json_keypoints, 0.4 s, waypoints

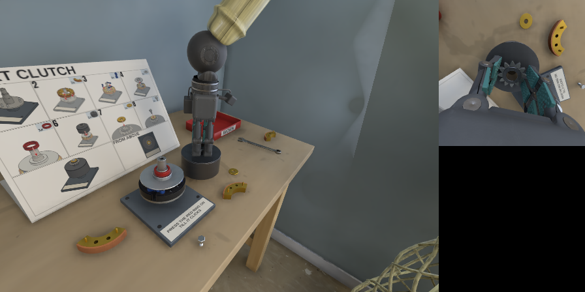R 737 -407 94, 0 0 -100, 5 100 0, 51. Camera 804 76 375, -20 -84 -50, -98 18 10
{"arm": {"points": [737.4, -406.5, 214.0, 735.2, -441.8, 94.0, 738.9, -371.3, 94.0]}}

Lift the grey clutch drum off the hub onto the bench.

{"arm": {"points": [736.2, -406.2, 200.0, 733.5, -448.6, 80.1, 737.9, -363.9, 80.0]}}
